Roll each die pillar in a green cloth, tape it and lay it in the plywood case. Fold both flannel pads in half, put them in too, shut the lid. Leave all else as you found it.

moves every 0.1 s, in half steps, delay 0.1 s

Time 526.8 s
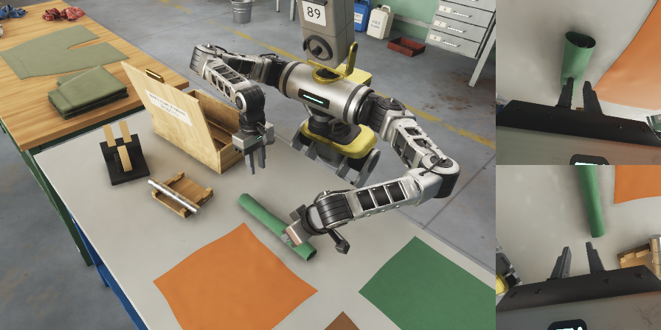C541 R507672441509599489425500434029e469622510 L527688395467586538424500434019e611644404

L487508487
L486508488
L487506489
L492504494
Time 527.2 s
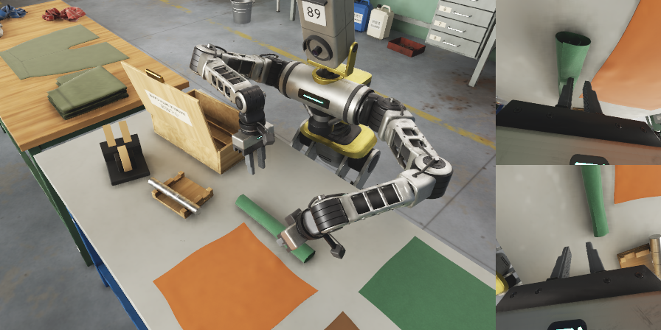C541 R507672441509599489425500434029e469622510 L523689392467586538425500434019e607644404

hold
hold
hold
R495494511498506504500 L500492500
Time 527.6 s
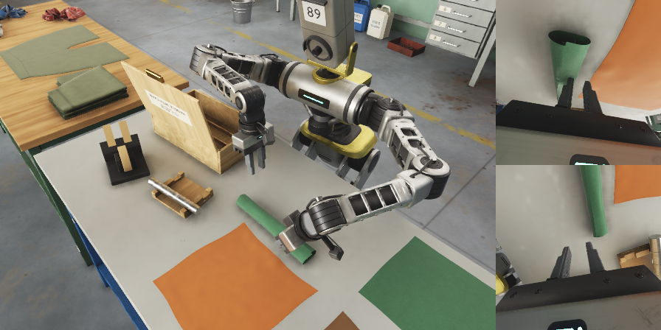C541 R507672441509599489425500434029e469622510 L523689392467587537424499434019e605645404

R488488525497514505500 L502488501e504488502
R480480541494524508500 L513488511
R475476555493530510500 L523496520
R470476561494532513500 L521504517
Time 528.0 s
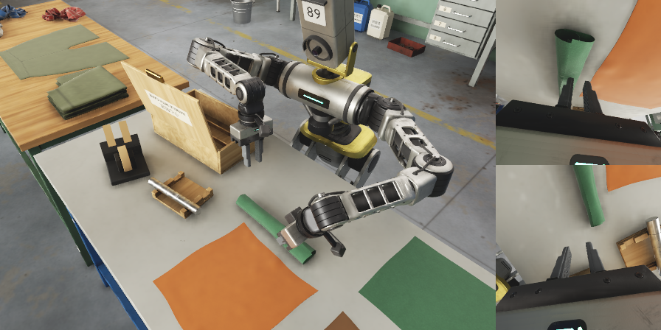C541 R504669447503599485417494444029e466619516 L525687393467587537425499434019e607643404

R465478561494534513500 L509508509
R461482561495534511500 L501510503
R457486564495532511500 L500508500
R451494563494532508500e485488571 L496508496
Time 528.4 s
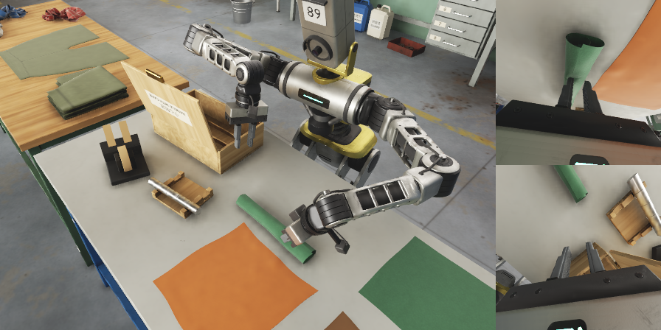C541 R497665461490598481407485467029e463613529 L527688395467587537425499434019e611643404

R449498562494532504500 L493508492
R446500565494532499500 L489508490
R441502569495534497500 L487508489
R438502572493534496500 L487508489
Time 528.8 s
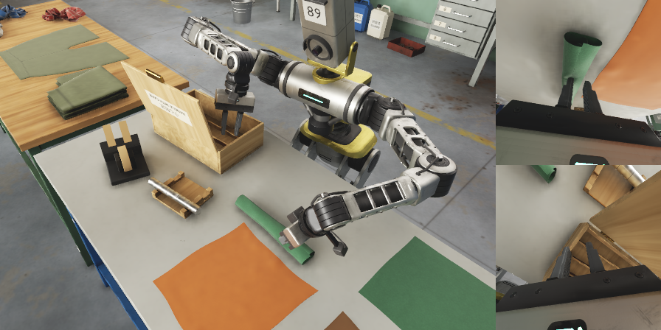C541 R485664475484596479402482492029e458613546 L525688393467586538425499434019e609643404

R437502574493532496500 L489506490
R436504575493532496500e498538595 L490506493
R434504575495532497500 L492506494
R434502575493532496500
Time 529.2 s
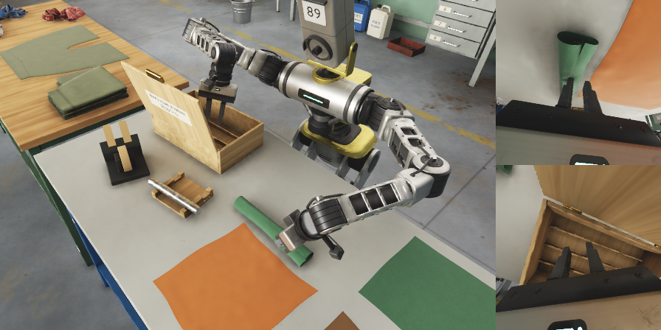C541 R471665491481596478403485517029e456621567 L523689391467586538425499434019e605644404

R433502576493532496500 L498504499
R432502574491532496500
R433502572489530495500
R429502572487526496500
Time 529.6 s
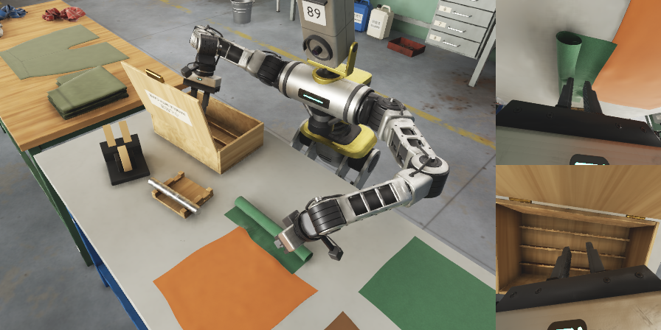C541 R457665507479595476409490540029e458635586 L522689391467587537425499434019e604644404

R424502572486526497500
R420502572485526495500
R419500569485524495500
R421500566485524495500
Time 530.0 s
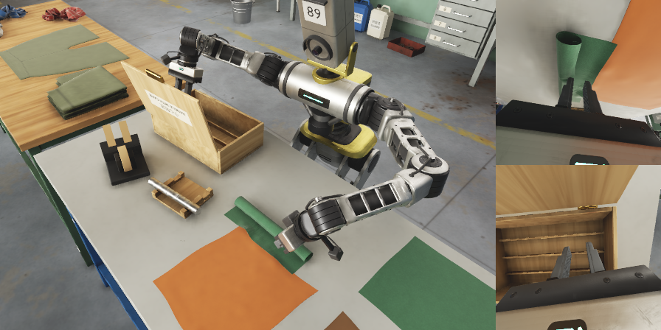C541 R440666523478592469418500558029e465649600 L522689391467587537425499434019e604644404

R424500558485526495500e522538520
R430502548484526496500
R438502536485526495500
R445502526484522488500
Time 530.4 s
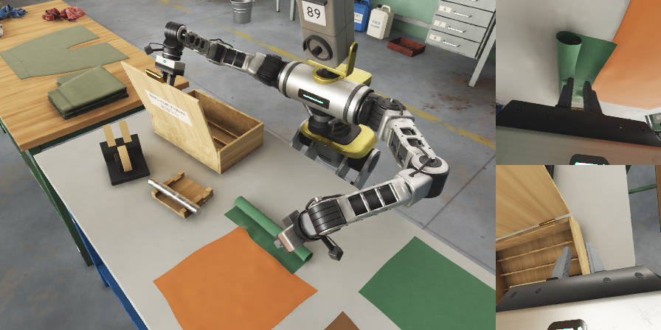C541 R425666535475589462431511571029e470658605 L522689391467587537425499434019e604644404

R448502515480520481500
R448502506479518479500
R445502498479518479500
R445504490479518479500
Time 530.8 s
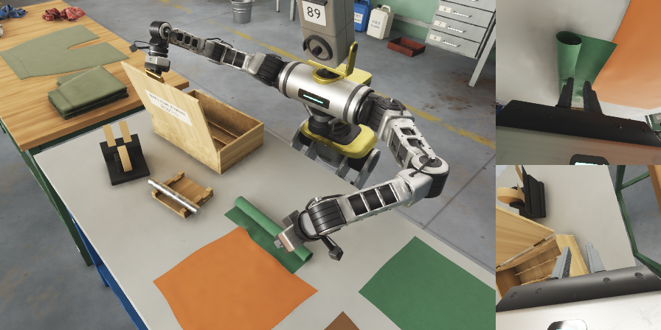C541 R413666538482586453445531578029e470657605 L522689391467587537425499434019e604644404

R445506484480518477500
R447504476480516477500
R451504469480516477500
R459506457484510474500
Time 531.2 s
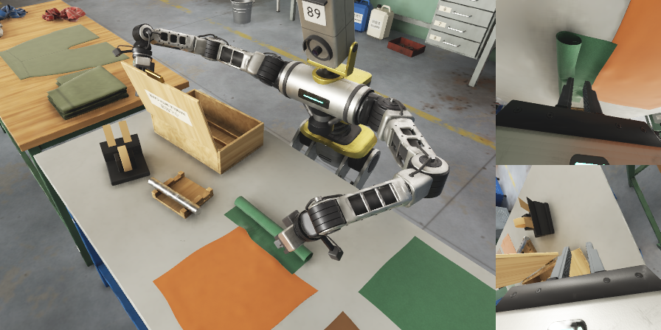C541 R401667534490581442462551577029e465651600 L522689391467587537425499434019e604644404

R467508446487502471500
R473510429489498468500e459450420
R479510420489496468500e458458404
R485506428490496475500
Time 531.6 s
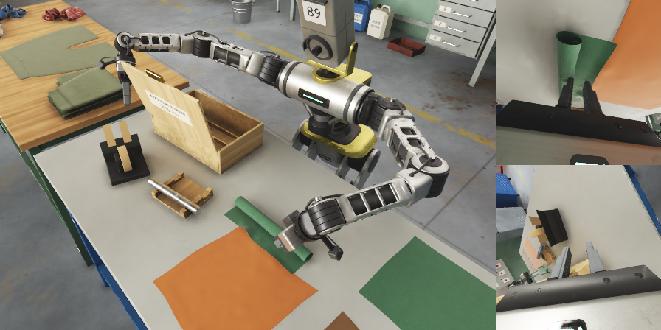C541 R394669521507575434477565572029e457641587 L522689391467587537425499434019e604644404

R490506444493498483500
R495502469495500491500
hold
hold
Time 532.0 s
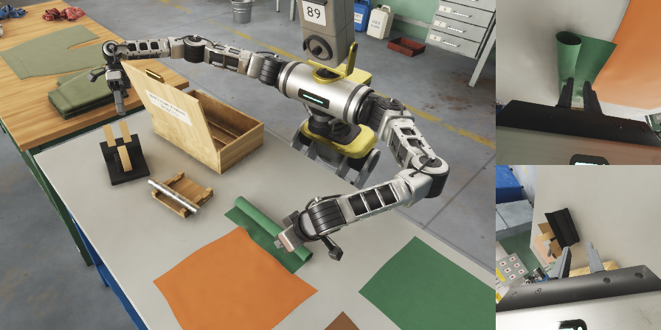C541 R392670511516571431483570569029e452638571 L522689391467587537425499434019e604644404

hold
L500498500500500500503
L500494500500500500505
L500488500
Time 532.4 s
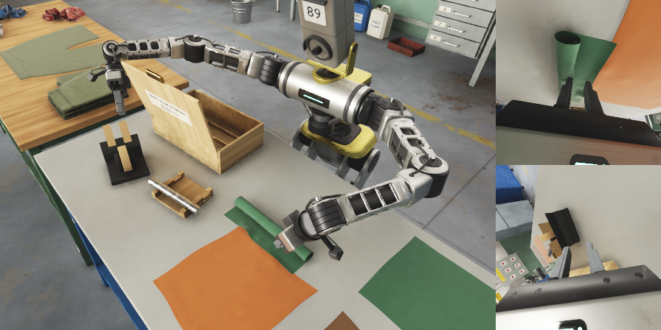C541 R392670511516571431483571569029e452638572 L522688391467587537425499434024e604644404

L499484502500500500506
L498490508492498498500
L496498516485496495508
L493500532480496495500
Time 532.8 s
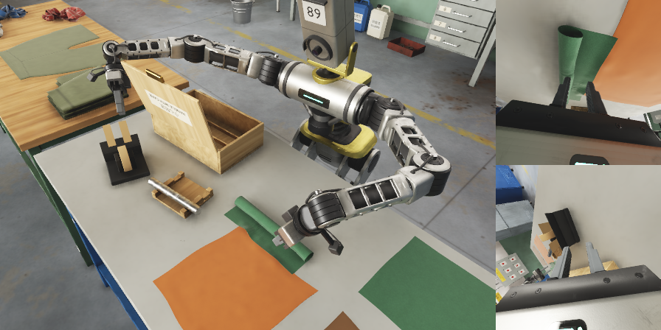C541 R392670511516571431483571569029e452638572 L522686392467588534425498434038e605642404

L487500545480496495507
L486502551479496494500
L487502549479496494505
L490500538482498496500
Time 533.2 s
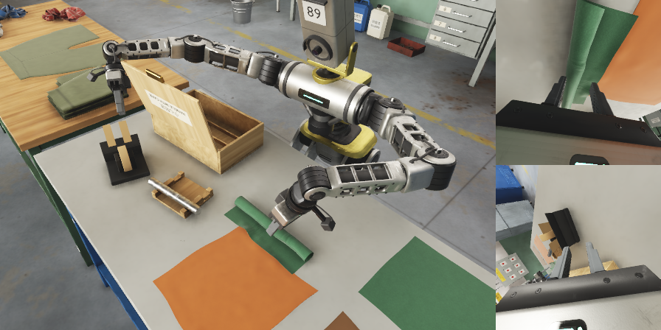C541 R392670511516571431483571569029e452638572 L520687402471594518427490432050e607639405

L491502522486498497500
L492508512
L492516507498500499500e493496501
L494526504
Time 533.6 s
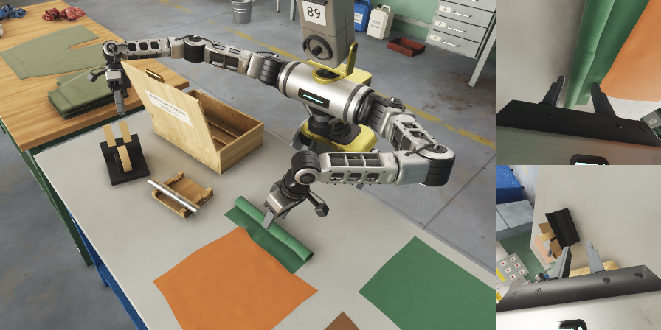C541 R392670511516571431483571569029e452638572 L518688406472595510428486432050e605636405

L495528502
L496526500
L496520498
hold
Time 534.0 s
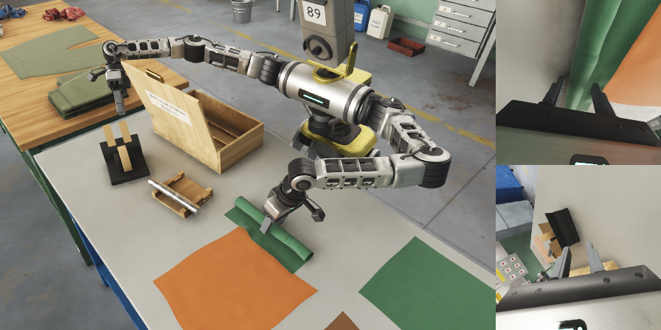C541 R392670511516571431483571569029e452638572 L517693407472596510428486432050e604637405

hold
L500500500
hold
L500500500500500500492
hold
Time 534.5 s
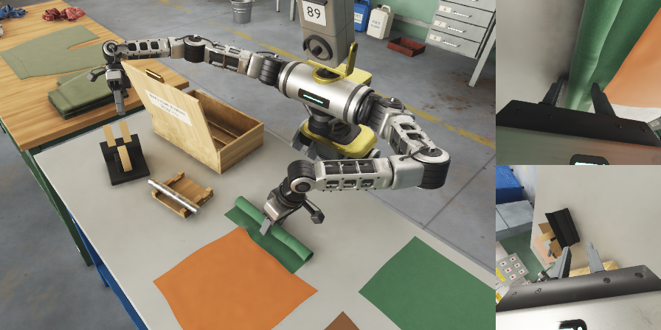C541 R392670511516571431483571569029e452638572 L516694406472596510428486433049e604638405

hold
hold
L500500500500500500492
hold
L500500500500500500493
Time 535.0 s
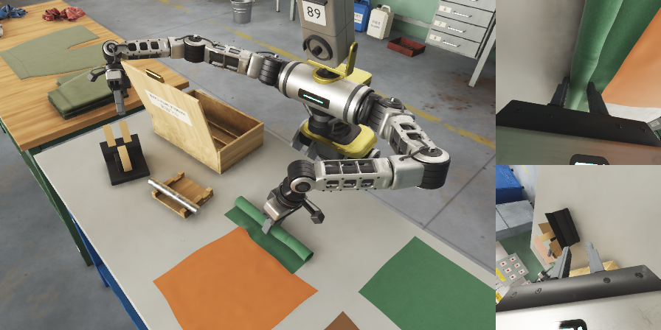C541 R392670511516571431483571569029e452638572 L516694407472596510428486433034e604638405

hold
hold
L498500499500500500493
hold
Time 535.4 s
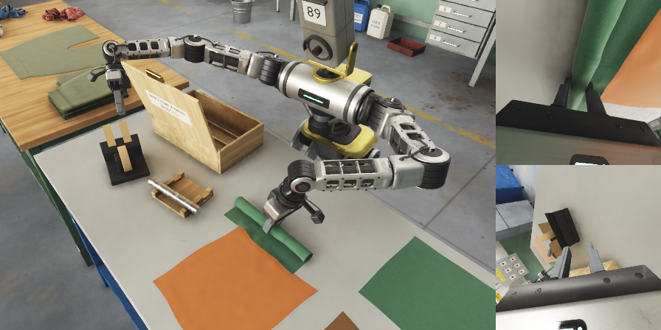C541 R392670511516571431483571569029e452638572 L516694407472596510428486433028e604638405

hold
hold
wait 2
L507500508
L515500519
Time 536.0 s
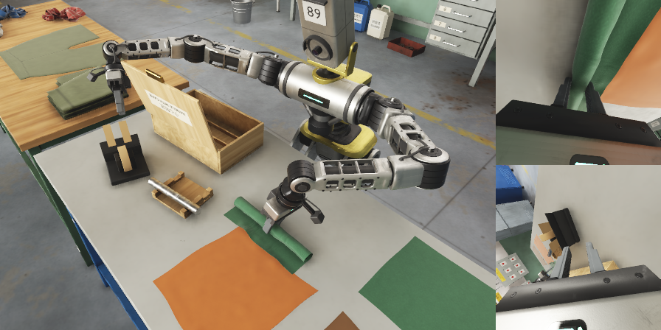C541 R392670511516571431483571569029e452638572 L516694407472596510428486433027e603638405

L527500531
L534500539
L536500545501502498500
L536500545
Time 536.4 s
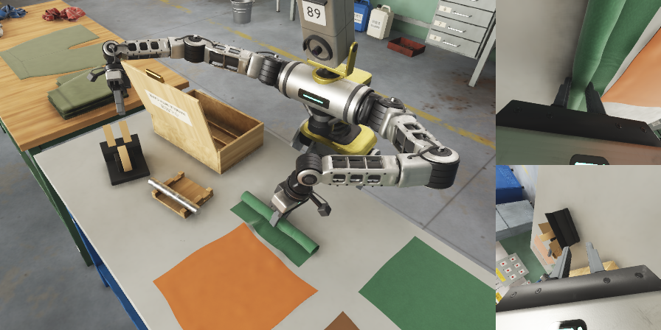C541 R392670511516571431483571569029e452638572 L522694414472596510428486433027e609638405

L535500542
L537500543e531496504
L536500545500502500500e529494505
L536500545e529496505
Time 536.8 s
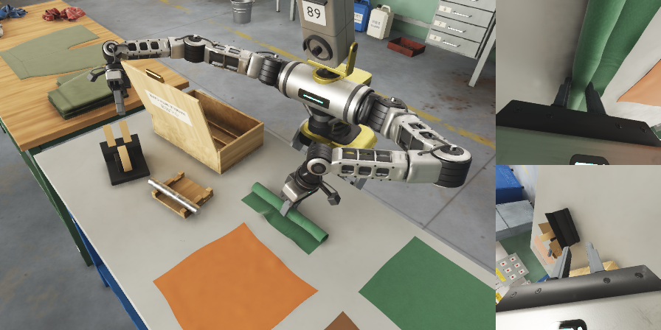C541 R392670511516571431483571569029e452638572 L530694423473596510427486433027e615637406

L535500542e529500505
L533500541503502499500e524500505
L528500534
R500500500 L521500526
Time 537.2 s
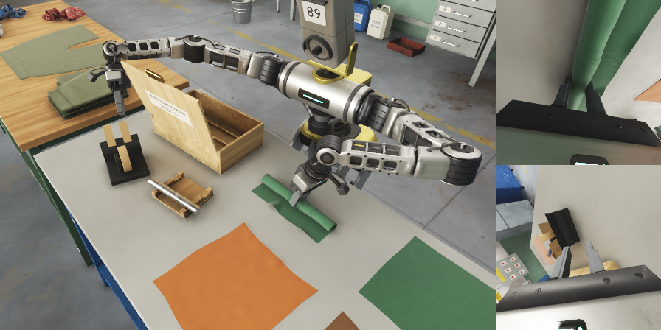C541 R392670511516571431483571569029e452638572 L536694431472596510426486434027e621637407

L512500512
L504500504
hold
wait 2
L500500500500500500513
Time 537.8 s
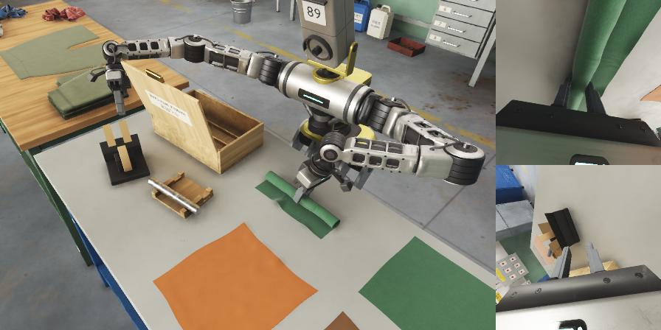C541 R392670511516571431483571569029e452638572 L539694434473596511426486434027e623637407

hold
hold
hold
hold
hold
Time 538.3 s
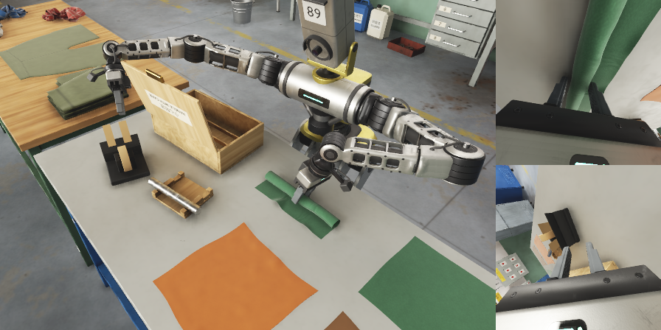C541 R392670511516571431483571569029e452638572 L539694434473596511426486434040e623637407

L500484500504500500500
L500468500508502502497
L504462497513502504500
L512468493518502504495
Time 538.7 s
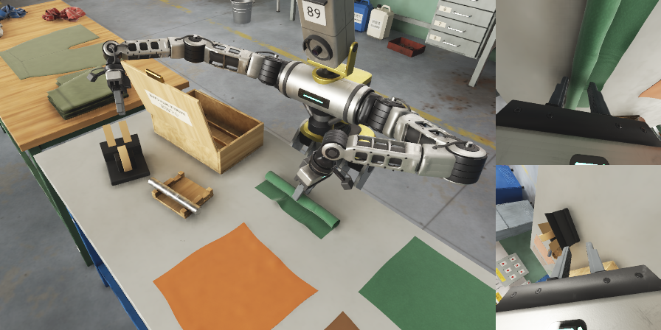C541 R392670511516571431483571569029e452638572 L539690434472595515426488434037e624637408

L530480484520502505500
L546492476521502506493
L555500474521502506500
L555502474519502507497
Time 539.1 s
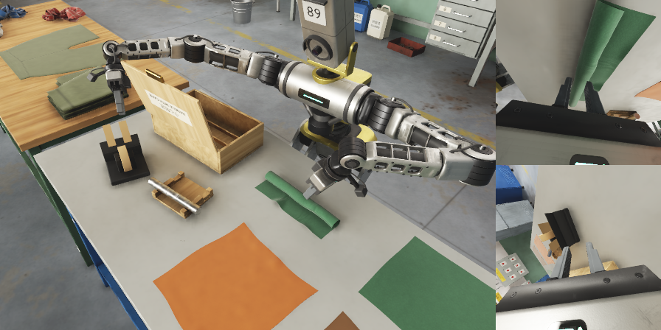C541 R392670511516571431483571569029e452638572 L547686430468590530425495434025e634641410

L539502484517500506500
L521504493512500504500
L507508499506500501500
L502514501
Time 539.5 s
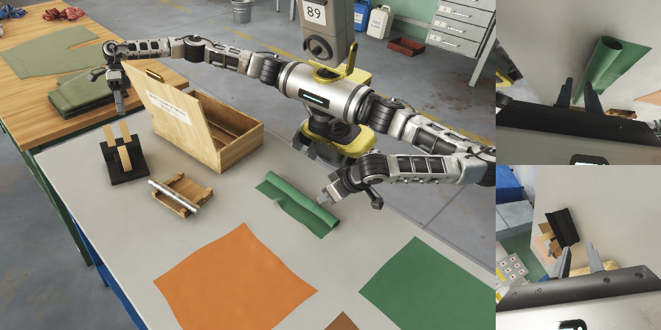C541 R392670511516571431483571569029e452638572 L554686427465585539425499434022e645646415

L500514500
L500510500
L494506495
L489504490
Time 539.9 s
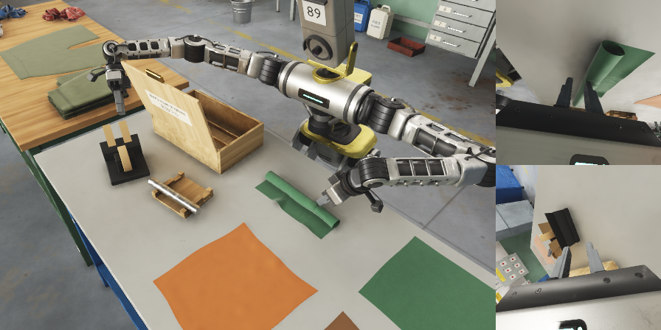C541 R392670512516571431483571569029e452638572 L554688427465585540425500434022e645646415

L487504487
L487504487
L485504486
L485506486
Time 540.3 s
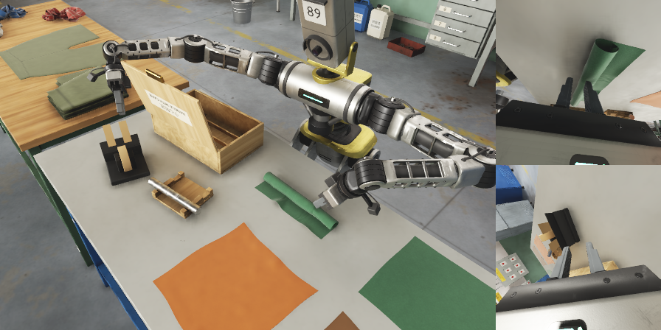C541 R392670512516571431483571569029e452638572 L551688424464585540425499434022e642646414

L486506488
L486506488
L487506487e486492493
L486506488e486492493
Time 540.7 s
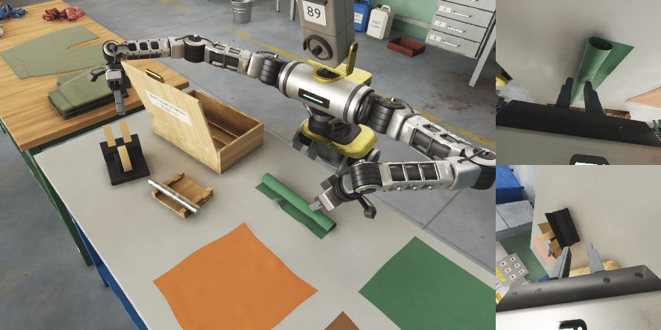C541 R392670512516571431483571569029e452638572 L548688422464585540425499434022e639645412

L486508488e479494492
L486508488
L487506487
L485504486
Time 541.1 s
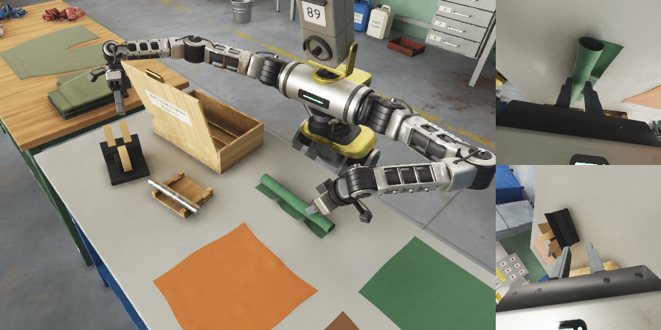C541 R392670511516571431483571569029e452639572 L545689419465585540425500434023e636644411

L485502486500500500497
L484498488500500500509
L484498488
L485500486
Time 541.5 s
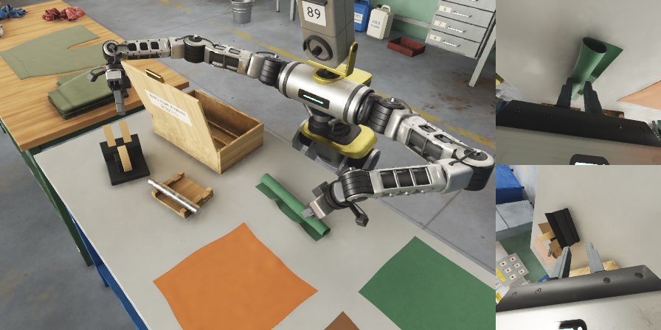C541 R392670511516571431483571569029e452639572 L542689416465585540425500434022e632643409

L485498486
L485500486
L484500488
L487502487
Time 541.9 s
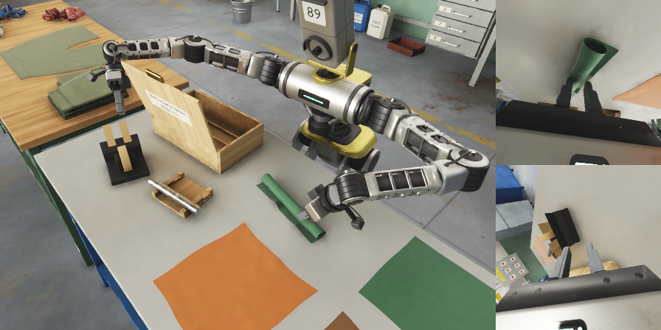C541 R392670512516571431483571569029e452639572 L539689414465585540425500434022e629643408

L485504486
L487502487
L496496496
L510492507
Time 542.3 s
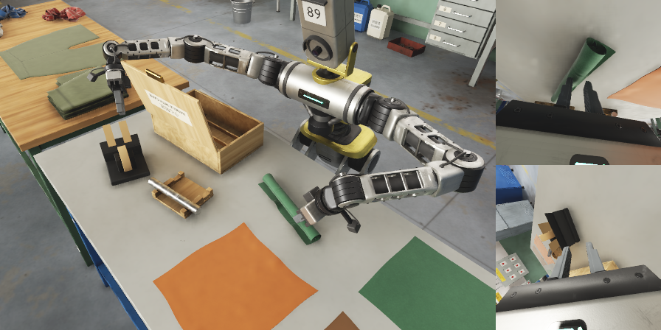C541 R392670512516571431483571569029e452639572 L536688411465585540425500434022e625642407

L538490532
L557494551
L545508540
L517516515
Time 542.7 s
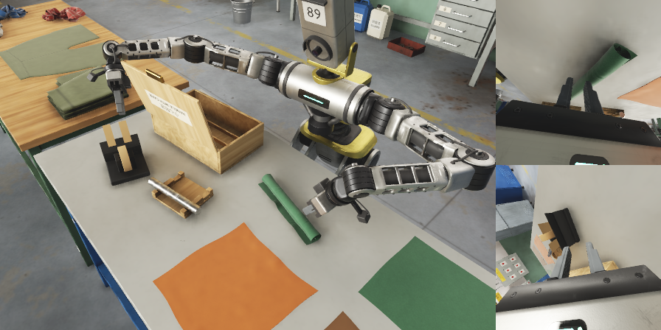C541 R392670511516571431483571569029e452639572 L545687418465585540425500434022e633643410

L501514503
L500506500
hold
hold
L499488506
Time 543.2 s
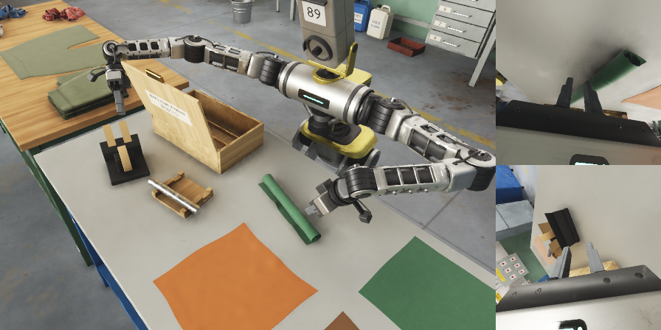C541 R392670511516571431483571569029e452639572 L545689419465585540425500434022e636644410

L496478513498502499497e494484499
L481482524495510497500
L467494535494518495500
L456500543490524493500
